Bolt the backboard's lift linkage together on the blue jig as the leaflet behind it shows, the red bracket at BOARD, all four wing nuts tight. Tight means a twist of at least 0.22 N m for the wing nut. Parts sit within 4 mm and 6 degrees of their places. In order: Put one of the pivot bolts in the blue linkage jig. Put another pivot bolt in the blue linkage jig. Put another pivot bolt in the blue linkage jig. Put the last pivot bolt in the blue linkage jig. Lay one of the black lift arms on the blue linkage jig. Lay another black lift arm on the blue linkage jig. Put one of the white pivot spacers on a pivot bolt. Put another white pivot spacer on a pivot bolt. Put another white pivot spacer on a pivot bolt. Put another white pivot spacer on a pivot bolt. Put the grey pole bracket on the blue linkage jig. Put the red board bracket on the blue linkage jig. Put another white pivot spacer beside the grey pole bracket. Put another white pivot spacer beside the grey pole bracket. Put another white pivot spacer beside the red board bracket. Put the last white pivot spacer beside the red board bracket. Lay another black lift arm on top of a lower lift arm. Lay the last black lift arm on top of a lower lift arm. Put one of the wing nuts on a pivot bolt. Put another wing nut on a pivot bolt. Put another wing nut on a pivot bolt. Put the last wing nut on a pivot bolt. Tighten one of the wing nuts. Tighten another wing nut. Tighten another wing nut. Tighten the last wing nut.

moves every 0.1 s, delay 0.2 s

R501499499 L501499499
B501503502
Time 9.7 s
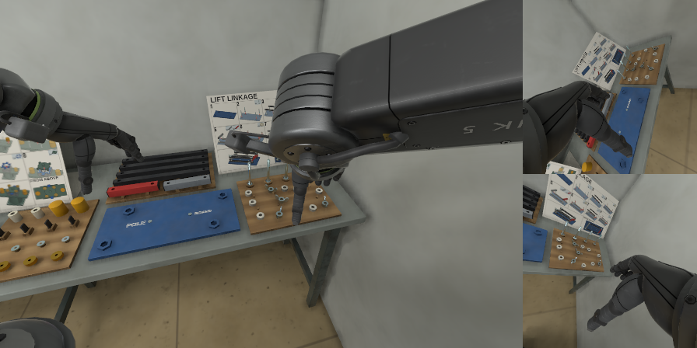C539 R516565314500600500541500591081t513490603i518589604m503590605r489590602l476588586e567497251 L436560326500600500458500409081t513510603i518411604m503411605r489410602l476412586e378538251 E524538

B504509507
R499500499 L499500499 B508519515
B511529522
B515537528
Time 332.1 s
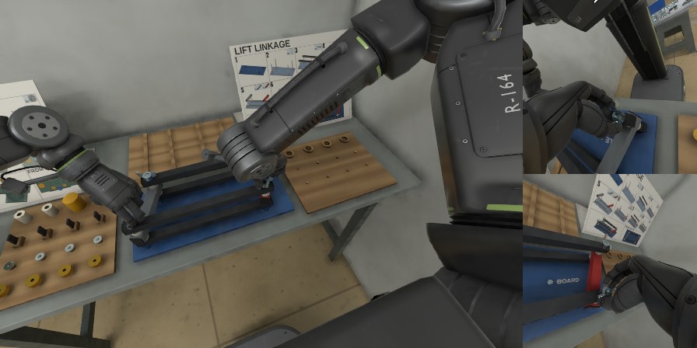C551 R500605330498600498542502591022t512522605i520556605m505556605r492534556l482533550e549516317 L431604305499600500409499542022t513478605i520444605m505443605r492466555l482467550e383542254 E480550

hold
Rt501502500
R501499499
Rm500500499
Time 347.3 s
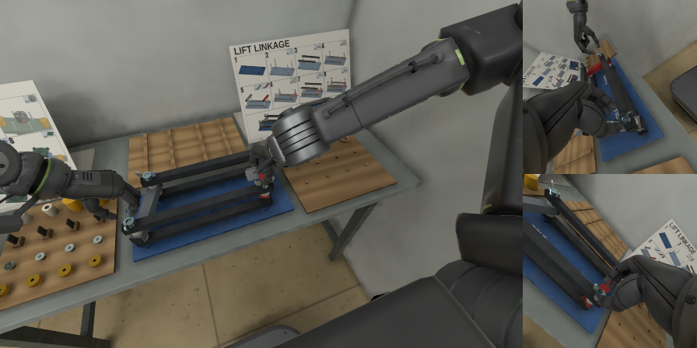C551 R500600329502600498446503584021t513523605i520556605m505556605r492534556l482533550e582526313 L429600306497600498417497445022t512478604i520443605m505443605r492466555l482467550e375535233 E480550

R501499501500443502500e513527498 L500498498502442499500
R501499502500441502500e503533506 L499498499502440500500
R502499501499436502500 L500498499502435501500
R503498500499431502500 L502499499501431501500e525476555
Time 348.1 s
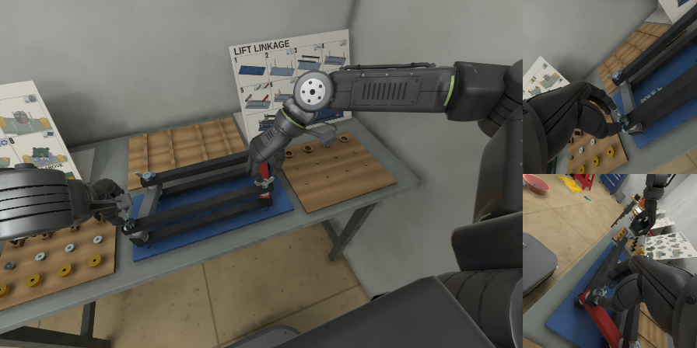C551 R502600330502600501411502454022t513522605i520556605m505556605r492534556l482533550e588544314 L430599304502600498546498411022t512478604i520443605m505443605r492466555l482467550e380530244 E480550

R499509499499452500500e450473515 L500508497500451503500e562466537
R499515499499477500500e470483508 L499514498500476502500e545480524
R500514498500513499500e502495498 L498514499500512502500e521485505
R500509497500544499500e530502489 L498509499499544501500e490493484
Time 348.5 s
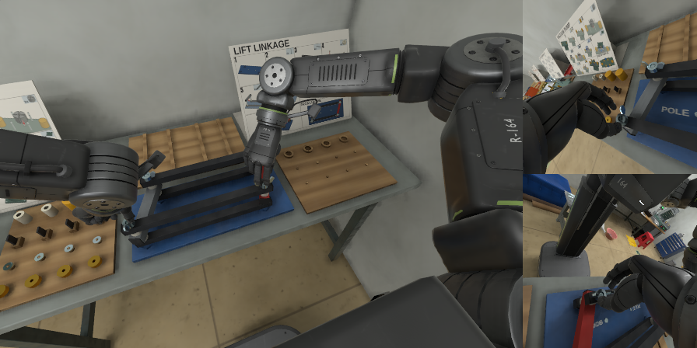C551 R502601330499600500463500407022t513522605i520556605m505556605r492534556l482533550e570540321 L430600304501600500593499463022t512478604i520443605m505443605r492466555l482467550e403512261 E480550

R500503497501564500500e548504481 L499503499499565500500e450516464
R499500497500573500500e554506476 L500500498499573499500e422543447
R497499497500573501500e548504475 L499500499501573499500e417562436
R497499498500571501500 L498500501502570500500e429569433
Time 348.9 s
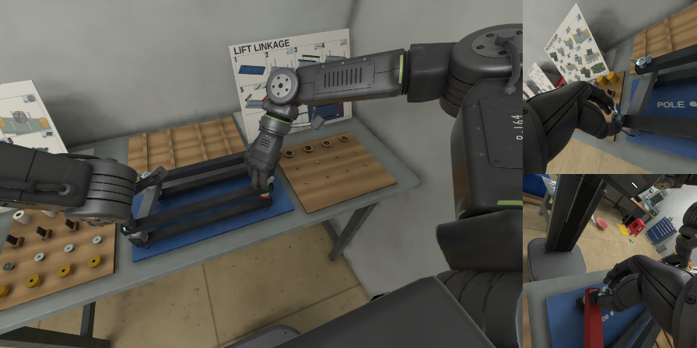C551 R502605330501600501439501421022t512522605i520556605m506557606r492534556l482533550e576538319 L430604304500600499579499439022t512478604i520443605m505443605r492466555l482467550e403509258 E480550

R497498499500565502500t501500500e524489481 L498500501502565500500i500503500e449562439
R498497498500560503500m499499499e517496487 L498499501502560500500e468545451
R498498498500556503500e511511494 L498499501501557499500
R498498499500555502500 L499499502501555499500i501503499e493511484
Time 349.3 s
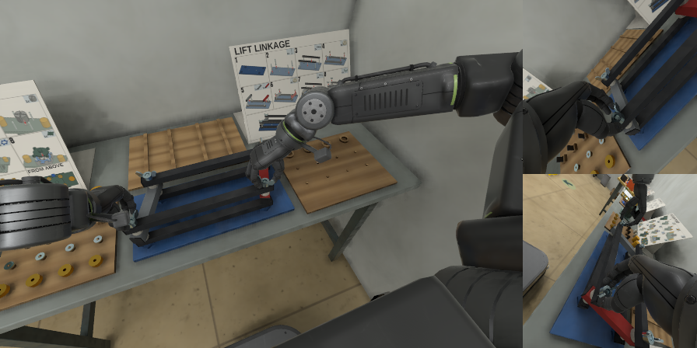C551 R502606330503600501400503492023t512522605i520556605m506557606r492534556l482533550e590537312 L431605305500600498509498400023t512478604i520442606m505443605r492466555l482467550e379529239 E480550

R498498501501555502500 L500498503502554499500e495519495
R498498502502556502500t502501499 L501498503502555498500e494532502
R497498503502561501500 L501498502501560498500
R498498503501566501500t501500500m500498499e448486526 L502498501500566498500
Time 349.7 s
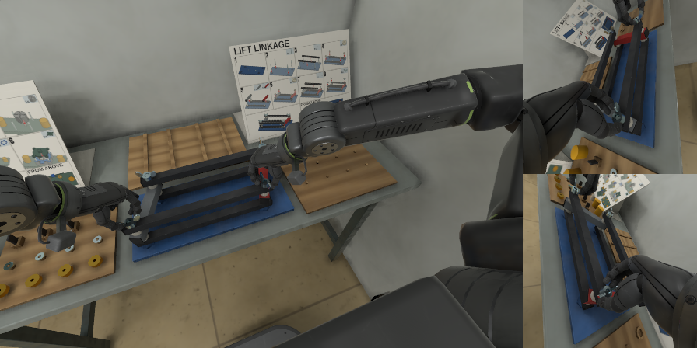C551 R501606329502600499415502553023t512522605i520556605m505558605r492534556l482533550e592540311 L430605305498600498447497416023t513478605i520444605m505443605r492466555l482467550e374536231 E480550

R498498502501571501500t500500501m500497499e427464526 L503498500500572498500
R499499502501574500500e408440516 L504498500500575497500i499502500e517511550
R501498502501576499500m500498500e399431502 L504498499500576497500e526500557
R503498502501574498500e402436488 L504498498499574498500t498499500i499501500e534482558
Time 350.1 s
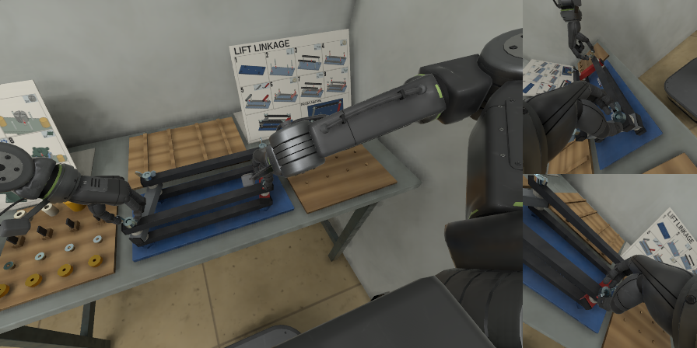C551 R500606330500600498474502596024t513521605i520556605m505557605r492534556l482533550e578536318 L430605306497600499404497473023t514479605i521444605m505443605r492466555l482467550e375545238 E480550

R503497502502555498500t500502499e429457485 L503498499499554499500e530477545
R502497501502531498500t500503499 L502497499499530500500
Lt497499499
Rt501503499 Lt497499499
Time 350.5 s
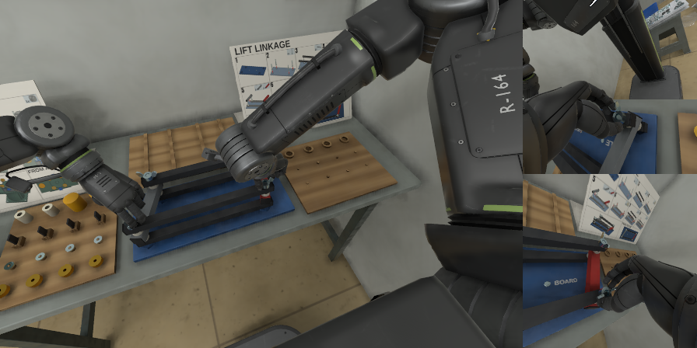C551 R501606331499600499552501585023t512520605i520556605m505556605r492534556l482533550e548516317 L431605305500600500415500553022t514478605i520444605m505443605r492466555l482467550e384542255 E480550

R501499499t502503499 L501499499
Rm499500500
Li501500500
hold
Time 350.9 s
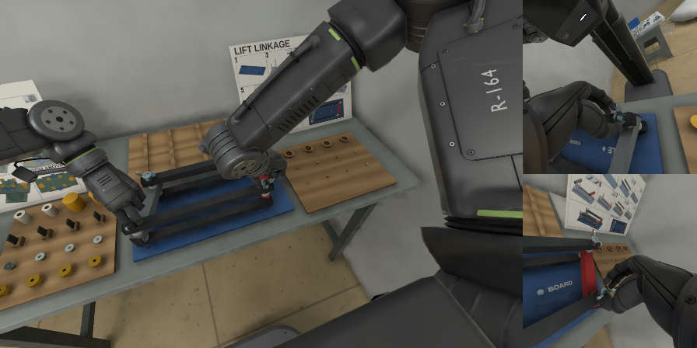C551 R500605331500600500561500579022t511522604i520556605m505556605r492534556l482533550e544514316 L431605305500600500421500561022t513478604i520444605m505443605r492466555l482467550e386540258 E480550

Rt502502500 Lt497498500
hold
R501498499500489501500e501490494 L501498499500490500500
R501495499500466501500m501500500 L501495500500469500500t498499500i499500500
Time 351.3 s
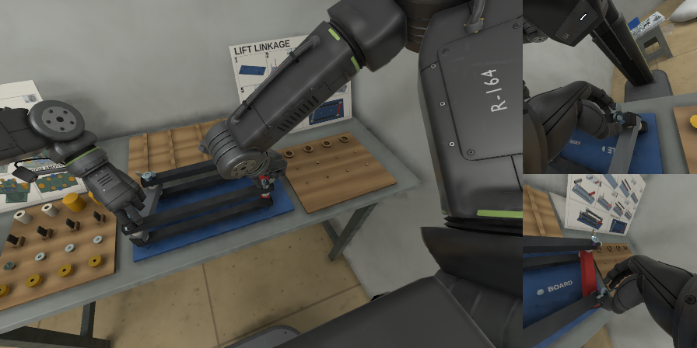C551 R500605331500600500561500579022t512522604i520556605m505556605r492534556l482533550e544514316 L431605305500600500420500561022t512478604i520444605m505443605r492466555l482467550e386540258 E480550

R501491498500444500500t502502500 L500491500500450500500e480493464
R501488495499430500500e573509497 L499488499501438500500t500499500e477496452
R501487494500426500500t500501500e598538500 L499486499501434500500t501500500
R502488496500424501500t499499500e608561496 L499487499501432500500t502501500
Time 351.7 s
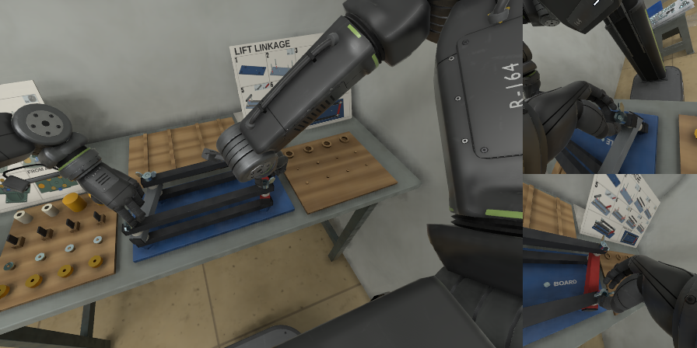C551 R500604331500600500534500594021t513523604i520556605m505556605r492534556l482533550e549510314 L431604305499600500407499536021t510477604i520444605m505443605r492466555l482467550e383539252 E480550

R503491498501426501500e598570489 L500490499501434499500e486496455
R505494500501429501500t499498500e574559483 L500494498501437499500e490497464
R505497500501432502500 L500497497501440498500e494499474
R503498501501436502500e527523489 L500498497501443499500e496503484
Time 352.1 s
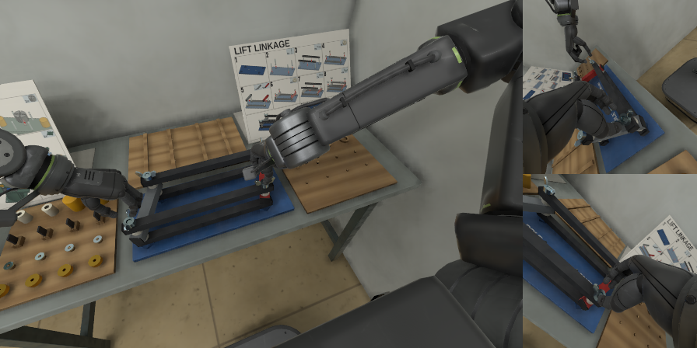C551 R500600329501600498449503586021t513523604i520556605m506556605r492534556l482533550e580525313 L430600306497600499408497460021t512478604i519444605m505443605r492466555l482467550e376535236 E480550

R501498501501440503500e513527498 L501498497501446499500
R501498502500439503500e503536507 L500498499501444500500
R502499501499433502500 L500498500502440500500
R502499500498427502500 L500499499502435500500
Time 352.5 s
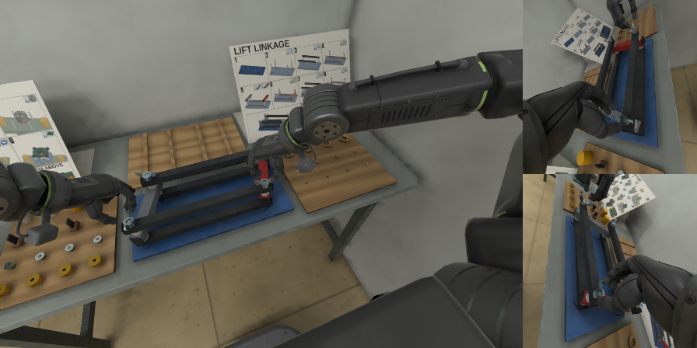C551 R501600329503600500404502527022t513522604i520556605m506556605r492534556l482533550e593536309 L430599305499600498454498411022t512478604i519444605m505443605r492466555l482467550e374536229 E480550

R501498499498424502500e460513527 L501499499502432501500e521482551
R500499499498425502500e451505528 L501499498501433501500e536464560
R500501499498428501500e444490526 L501499498501436502500e549450561
R500504499498438501500e441472520 L501499498500438502500e561443556
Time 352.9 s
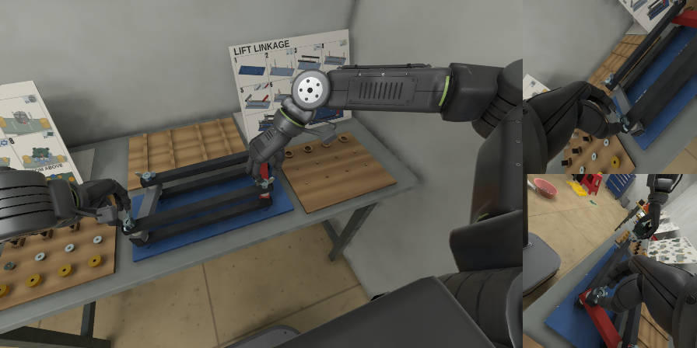C551 R502600330502600502414502449022t513522604i520556605m506556605r492534556l482533550e587545315 L430599304501600499525499403022t512478604i519444605m505443605r492466555l482467550e377534238 E480550

R500511499499459500500e455474513 L500500498500436503500e570446551
R500515499499487499500e478486505 L500503498500440503500e568458543
R501513499500523499500e510497496 L501510498500458503500e554475533
R500507498500551499500e537504487 L501515499500485502500e534487519
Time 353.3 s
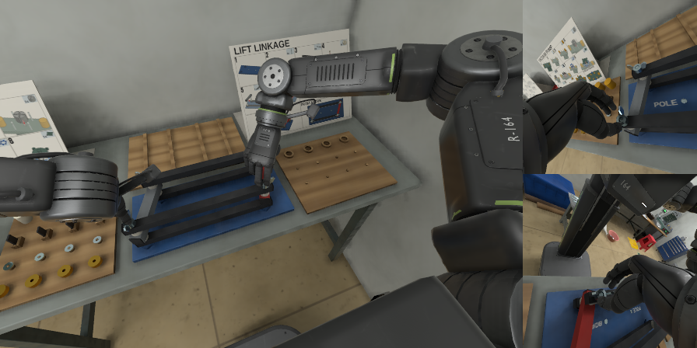C551 R502601330499600500466500406022t513522604i520556605m506556605r492534556l482533550e570539322 L431600304502600500578498437022t512478604i519444605m505443605r492466555l482467550e394517256 E480550

R500502497500568500500e552506479 L499513499499519501500e509492501
R499499497500573501500e553506475 L498507499499544500500
R498498497500572501500e546503475 L498502498499557500500e460508469
R497498498500570501500 L499501498500560500500e441527459
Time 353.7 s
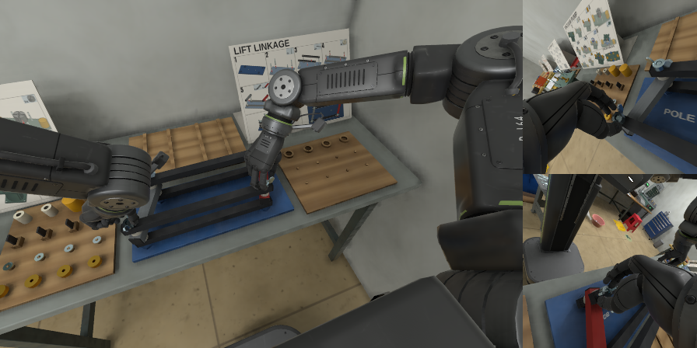C551 R502606330501600501434501425023t513522604i520556605m506557605r492534556l482533550e577539318 L430604304500600500595500469022t512478604i519444605m505443605r492466555l482467550e407510263 E480550

R496498499500564502500e521489483 L499500500500557500500i501500500e435542453
R496498498500559502500m499498499e515499489 L498500501501553500500e440548450
R497498498500556502500e509511496 L499500501501551500500e449550449
R498498500501560502500 L500500501501554499500e458550449
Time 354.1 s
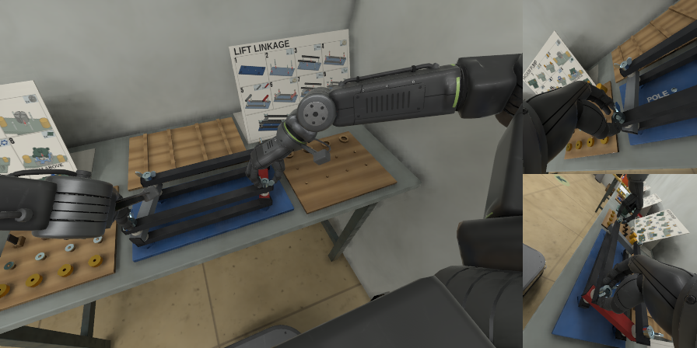C551 R502606330503600500400503497023t512522604i520556605m506558605r492534556l482533550e590537311 L430605304500600499556499417023t512478604i519442606m505443605r492466555l482467550e392516252 E480550

R498498502502565502500m499498500 L499500501500557499500e468547454
R497497503502567502500m499497500 L499500500501558499500e480533465
R497497503502566502500e456495526 L499499501501558499500i500501500e490517479
R498498502502565501500e440477526 L500499502501557499500e494517492
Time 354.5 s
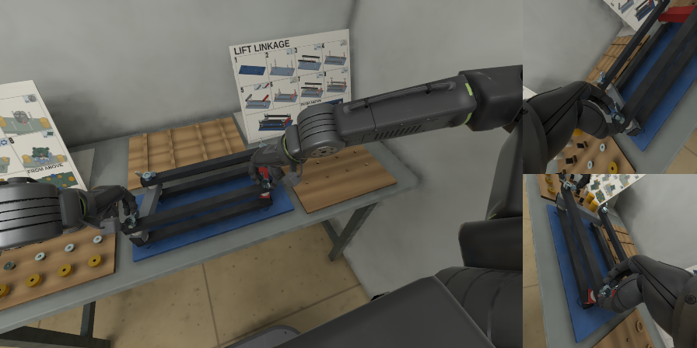C551 R501606329502600498415503553023t512522604i520556605m505558605r492534556l482533550e591540311 L430605305499600498505498400023t512478604i520443605m505443605r492466555l482467550e377532236 E480550

R499499501501565500500e425456520 L501498503501557499500i500502499e496524503
R500499501501567500500e411438508 L502498502501559498500
R501499502501570499500e405434495 L502498501500562497500
R503498502501566498500t500501500m500499499e412443485 L503498500500566497500
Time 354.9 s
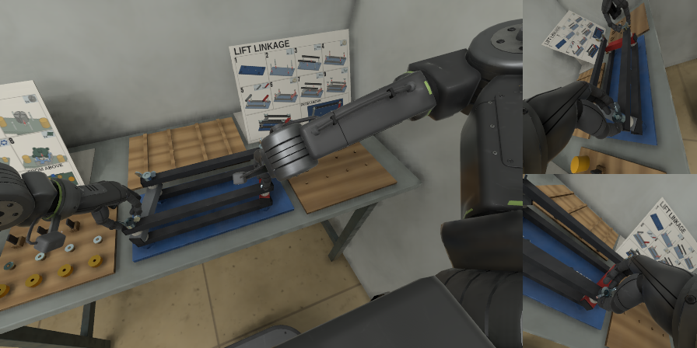C551 R500606330499600498485502599023t512521604i520556605m505556605r492534556l482533550e574534319 L430605305497600499435497424023t513479605i520443605m505443605r492466555l482467550e374539231 E480550

R503497502501547498500 L505498500500568497500
Rt501502500e469483491 L506498500499568498500i500502500e520507551
Rm501499500 L506498499499568498500t498499500e527495554
L506497499499562499500e531480550
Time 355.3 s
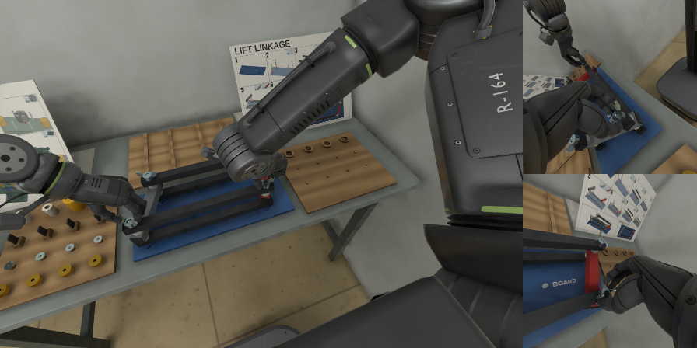C551 R500606331499600499550501587023t512521604i520556605m505556605r492534556l482533550e547515317 L430605306498600500402498479023t514478605i520443605m505443605r492466555l482467550e376545241 E480550

Rt502503500m501500500 L504497499499542499500e525478535
L503498499499521500500e515486519
Lt498498499
Rt501503500 Li499501500
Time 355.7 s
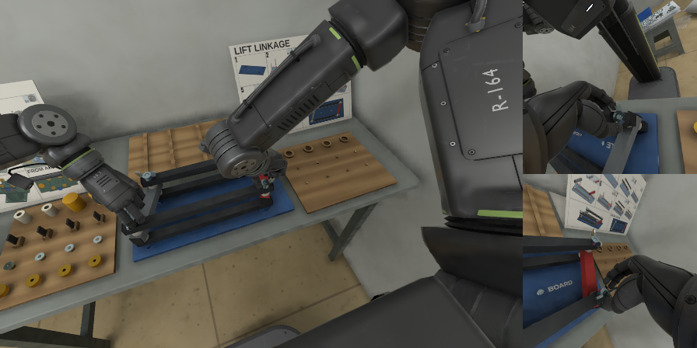C551 R500605331500600500561500579023t512521605i520556605m506556605r492534556l482533550e544514316 L431605305500600501414500552023t513479605i520444605m505443605r492466555l482467550e384542256 E480550

Rt501503500m499500500 Li499500500
Lt498497499
hold
Rt501503499
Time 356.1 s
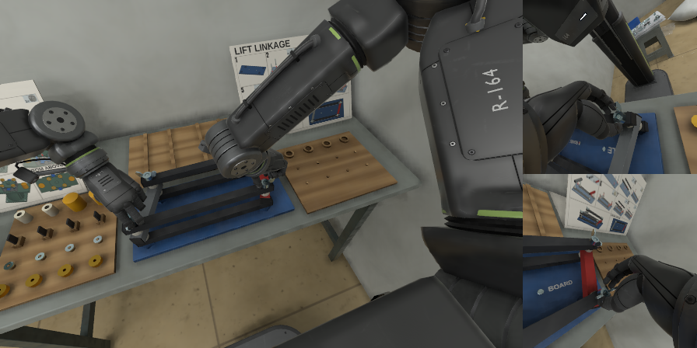C551 R500605331500600500561500579022t512522605i520556605m506557605r492534556l482533550e544514316 L431605305500600500420500561023t513479604i520444605m505443605r492466555l482467550e386540258 E480550

R501499499501491500500e499492495 L501497499500492501500i501500500
R501496499501468500500e513484490 L500494500500472501500
R501491498500446500500e537486490 L499491499500451501500
R501488496499431500500e571506497 L499488499501438500500t499498500e475497453
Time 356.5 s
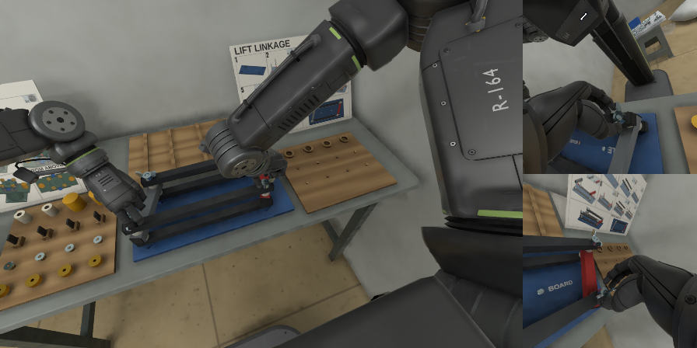C551 R500605331500600500561500580022t512522605i520556605m505557605r492534556l482533550e544513316 L431605305500600500420500560022t513478604i519444605m505443605r492466555l482467550e386540257 E480550

R501487494499426500500t501500500e597535501 L499487499501433499500t501500500
R501489495500424501500t500498500e608559498 L499488499501432499500t501501501
R503491498501426502500e600569490 L500490499501433499500t501502501e487495455
R505494500501429502500t499498500e578560483 L500493498501436499500e490496463
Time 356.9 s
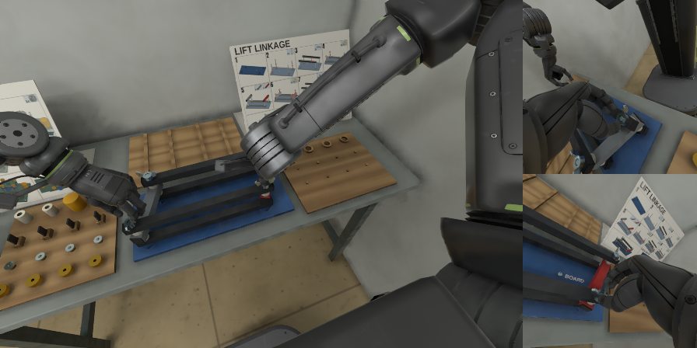C551 R500603331501600499504501600020t513524604i520556605m505557605r492534556l482533550e563513314 L431602306498600500401498510020t511476604i520444605m505443605r492466555l482467550e379538244 E480550

R505497500501432502500e550538483 L500496498501439499500e494496474
R503498500501436502500e528527489 L500498497501443499500
R501497501501439503500e515530497 L501498498501446499500
R501498502500439503500e503535506 L501498498501445499500
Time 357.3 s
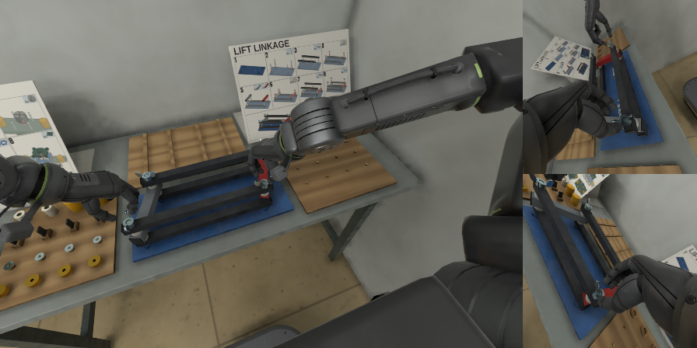C551 R501601329503600498420503560022t513522604i520556605m505556605r492534556l482533550e590532310 L429600305498600499428498430022t512478605i520444605m505443605r492466555l482467550e374536230 E480550

R502498501499435502500 L501498499501442500500
R502499500499430502500 L500498499502437501500
R501498499498427502500e463513526 L500499499502434501500e520487548
R500499499498426502500e453506528 L501499498502434501500e534470558
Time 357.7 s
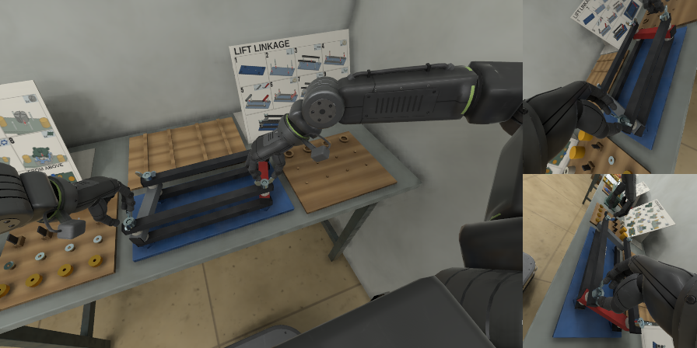C551 R502600330503600501400503492022t513522604i520556605m505556605r492534556l482533550e592542311 L430599305500600498485498401022t512478605i520444605m505443605r492466555l482467550e375533231 E480550

R500500500498428501500e445494527 L502499498501436501500e548454560
R500503499498434501500e440475522 L501499498500437502500e561446557
R500509499498454500500e452475514 L501501498499436503500e573446552
R500515499499480500500e472485507 L500503497499438503500e578452544
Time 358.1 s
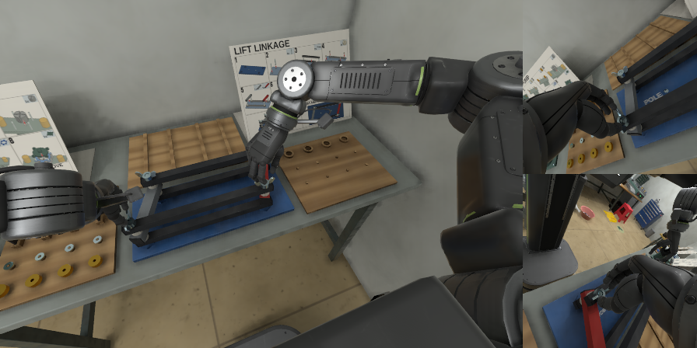C551 R502601330500600501440501420022t513522604i520556605m505556605r492534556l482533550e579544319 L431600304502600500557499418022t512478605i520444605m505443605r492466555l482467550e384525247 E480550

R500513499500515499500e504496498 L501509498500454503500e565467534
R500508498500544499500e531503489 L501514499500478502500e545482522
R500502497500563500500e548504481 L500513499500512501500e517491505
R499500497500571500500e553506476 L498508499500541500500e484499486
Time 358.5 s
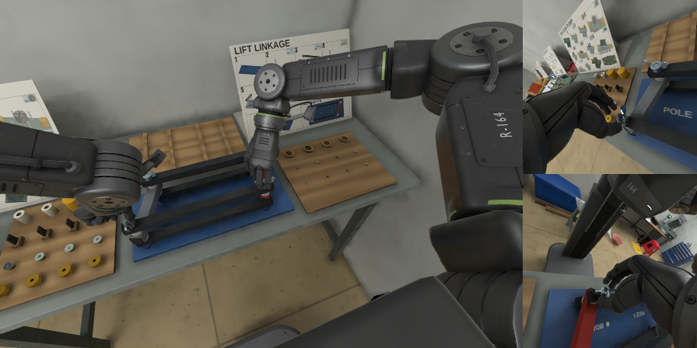C551 R502605330500600500469500405022t513522604i520556605m505556605r492534556l482533550e569538322 L431601304501600500596499472022t512478605i520444605m505443605r492466555l482467550e407509262 E480550

R498499497500573501500 L498503498499559500500e449517470
R497498498500573501500e538496476 L498501499500565500500e427537457
R496498498500567502500m500498500e526491480 L498501500500562500500e424549450
R496498499500561503500e518499487 L499501501501557500500e434552447
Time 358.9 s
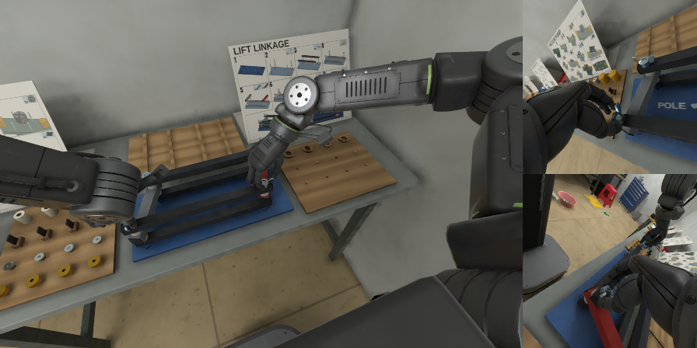C551 R502606330502600501412502453023t512522604i520556605m505558605r492534556l482533550e584539315 L430605304500600499583500444022t512478605i520443605m505443605r492466555l482467550e405508260 E480550

R497499499500558502500t501501500m499497499e512514494 L499500501501555500500e446552446
R498499500500561502500m499497499e504525502 L500500501501557500500e456552446
R498498502501565502500t502502500m499497499 L499500501501560499500i500501500e467547451
R498498503502566502500m499496499 L499500501501561499500e480534465
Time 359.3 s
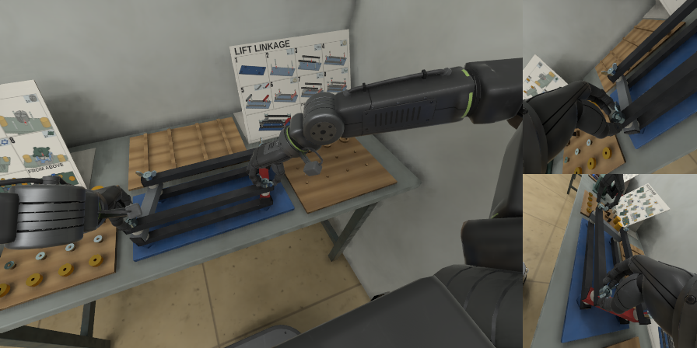C551 R501606329502600499403502525024t511521604i520556605m506558606r492534556l482533550e593539310 L430605305500600499528499404023t512478605i520443605m505443605r492466555l482467550e383524244 E480550

R499498504502565502500t503501500e460494525 L500499502501559499500e490521480
R499498504502564501500m498495499e444475526 L501498503501558499500e493523494
R500499503501563500500t503503500e429454522 L501498503501558498500i500502500
R501498503501560499500e420439512 L502498502501560498500
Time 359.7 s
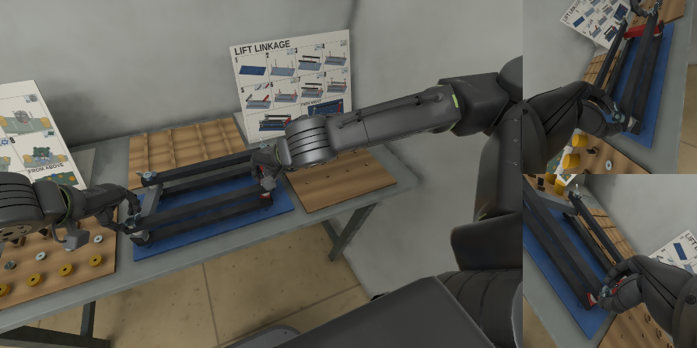C551 R500606330501600498446502584024t512521605i520556605m506558605r492534556l482533550e587543315 L430605305498600498459498409023t512478605i520442606m505443605r492466555l482467550e375536232 E480550

R503498503502555499500e422439501 L503498501501564497500t500499499
R504498502502548499500t503506499e432450494 L505498500501567498500
R504498501501541499500e445463490 L505498500500568498500i500502499
R504498501501530499500t504507499m499498499e461476491 L506498500500569498500e522507551
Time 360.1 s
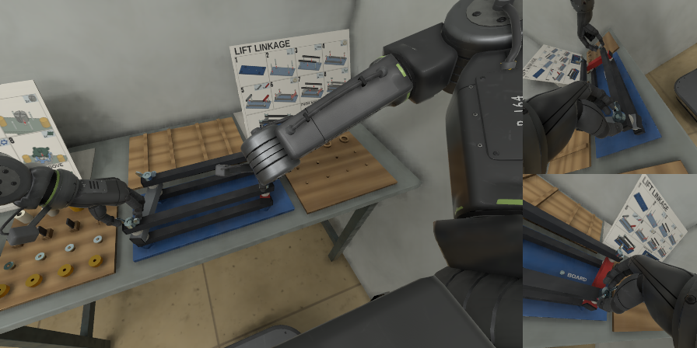C551 R500606330499600499513501599025t512519605i520556605m505556605r492534556l482533550e563526320 L430605306498600499410498456023t513479605i520443606m505443605r492466555l482467550e375543235 E480550

R503498500500518500500t505508499e477487494 L506498499499569499500t499499500e529493554
R503498499500508500500t505510499 L505497499499557500500e530480547
Rt506511499 L504497499500535500500t498498500e522479530
R503499499t507512498m498498499 L502498499e512488515
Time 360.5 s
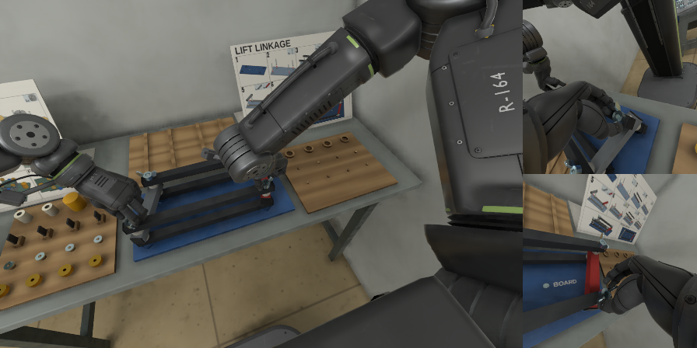C551 R501606331500600500547500588026t510518605i520556605m506556605r492534556l482533550e549516317 L431605305500600500403500524023t513479604i520443605m505443605r492466555l482467550e381545251 E480550

hold
Rt508513498m498498499
Rt508513497 Lt497497499
R503499499499502500500t509514497 L502498500500496501500t497497499
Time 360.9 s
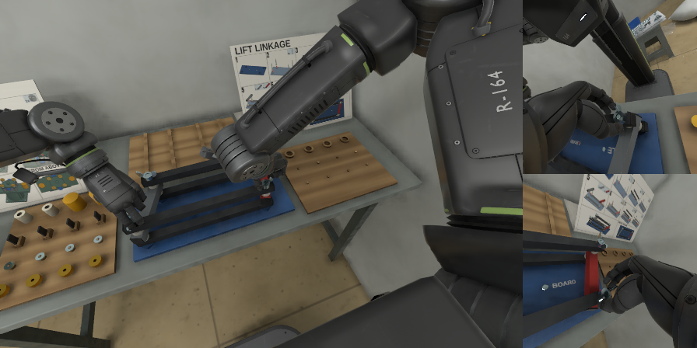C551 R500606331500600501551500586026t510518605i520556605m506556606r492534556l482533550e547515317 L432605305501600500420501560023t514479605i520444605m505443605r492466555l482467550e386540257 E480550

R503499500499510500500e489494497 L501495500500478501500
R504499500499519500500t509515497e478488492 L501492500500457501500t497497499i500500501
R504499500500526500500m499498498e470484488 L500489499500441501500t497497499
R504499500500528500500t509516496e469485487 L499487499500435500500i500499500e476497450
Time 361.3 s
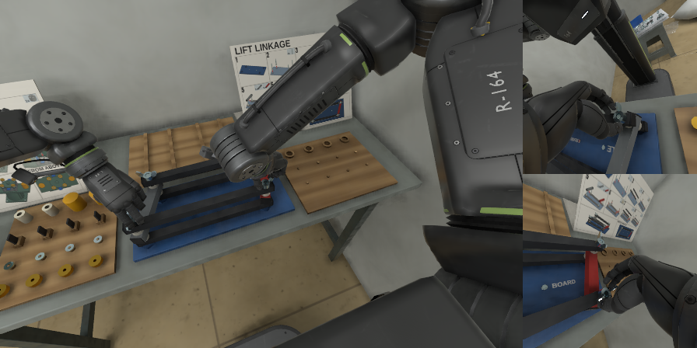C551 R500606331500600500553500585025t511519605i520556605m505556606r492534556l482533550e546515317 L431605305500600500416500555022t513478604i520444605m505443605r492466555l482467550e385540256 E480550

R503499500500521501500e478490490 L500487499501433500500t501500500e480495449
Rt510517495 L500488499501433499500t502502501e484495452
Rt512517495 L501492498501435499500e489495460
R504499500499503500500m497496498 L502495498501438499500e493493469
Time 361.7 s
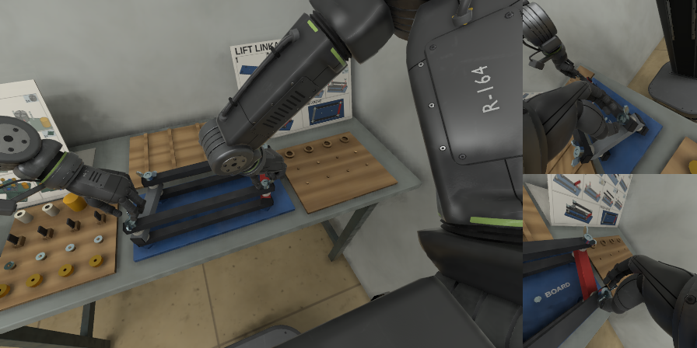C551 R501606331500600500573499569025t510519605i520556605m506557605r492534556l482533550e537510313 L431602306498600499400498496020t510476604i520444605m505443605r492466555l482467550e378538241 E480550

Rt514518495 L502497498501441499500e497493481
Rm497496499 L503498498501442500500
Rt515519495m497496499 L503498498501440500500
Rt516519495 L503498498502437501500
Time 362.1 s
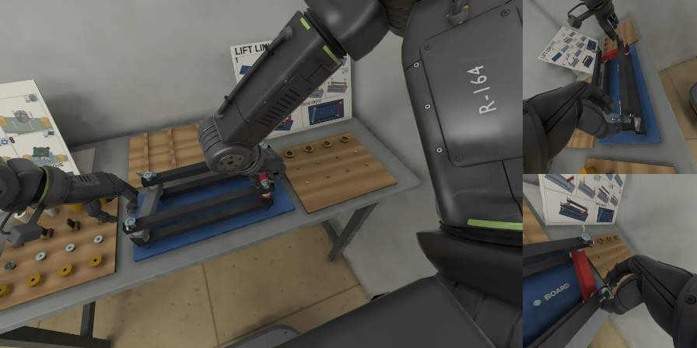C551 R501606331500600501577500564025t509519604i520556605m506558605r492534556l482533550e536509312 L430600305498600498430498429022t512478604i520443605m505443605r492466555l482467550e375535230 E480550

Rt517520494m497495498 L502497499503434501500e512493534
Rm496495498 L503497500503432501500e520486548
Rt518521494 L503498500502432501500e536467559
L504499499501432502500e553450563
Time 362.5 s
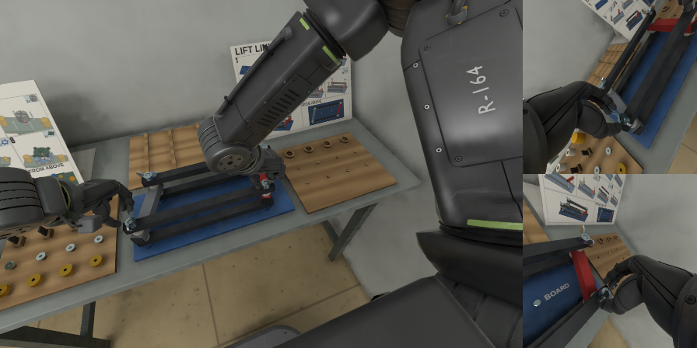C551 R501606331500600501577499564025t509519604i520556605m506558605r492534556l482533550e536509312 L430600304500600498503498400022t512478605i520443605m505443605r492466555l482467550e377533234 E480550

Rt519522493m497494498 L503499498500432503500e569440560
Rt520522493 L503500498499432503500e580442553
Rt520523492 L502504498500441503500e576455541
Rt521524492 L502512499500462503500e556476530
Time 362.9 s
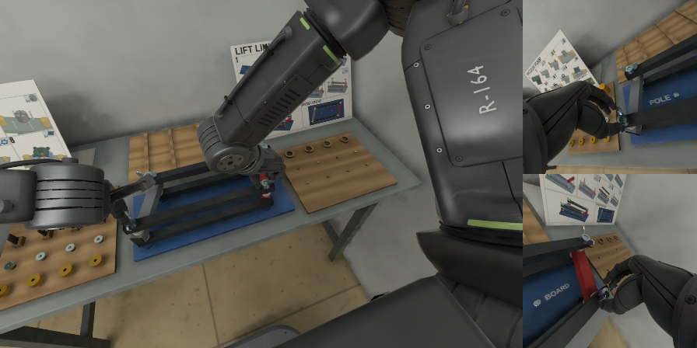C551 R501606331500600501577499564025t508519604i520556605m506558605r492534556l482533550e536509312 L431600304502600499573498432022t512478605i520443605m505443605r492466555l482467550e391520253 E480550

Rm497494498 L501515499500492502500e527492515
R503499499499502500500t522525491 L499511500500528501500e494500495
L499505500500554501500e466506476
Rt523526490 L500501500500568500500e437525458
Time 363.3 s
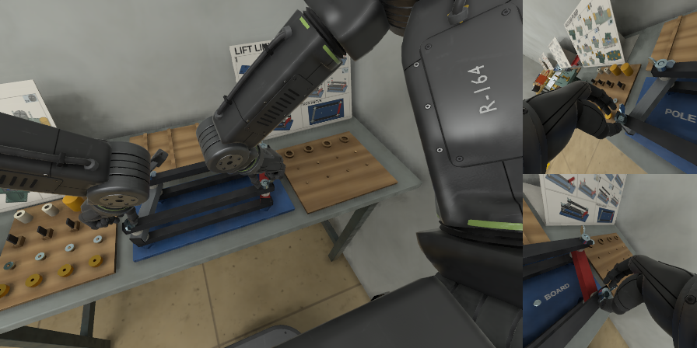C551 R500606331500600501576500564025t509519605i520556605m506557605r492534556l482533550e535509312 L431603304501600500597499475022t512478605i520443605m505443605r492466555l482467550e410508264 E480550

Rt523526490m496493497 L502500499500573500500e420548443
Rt523526490 L502499500500574500500e418566432
L501499501501570500500e434568433
Rt524525489m497491497 L500498502502562500500i501503500e456556444
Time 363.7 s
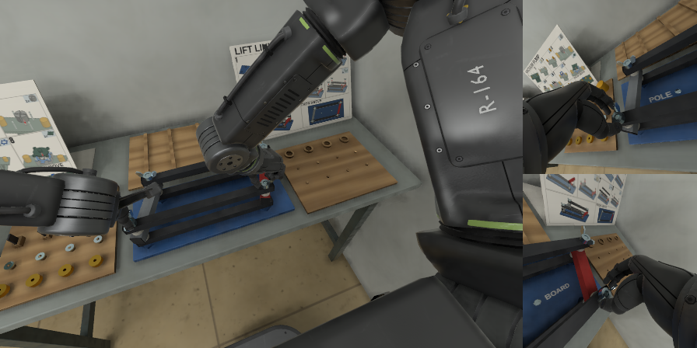C551 R500606331500600501576499565025t509520604i520556605m506558606r492534556l482533550e535509312 L431605304501600499559498419023t513478605i520442605m505443605r492466555l482467550e394515253 E480550

R505499500 L501498502503551500500e474541459
L502499501502542500500i501504500e485531474
Rm497490496 L502499501502531500500
L502499500501519499500
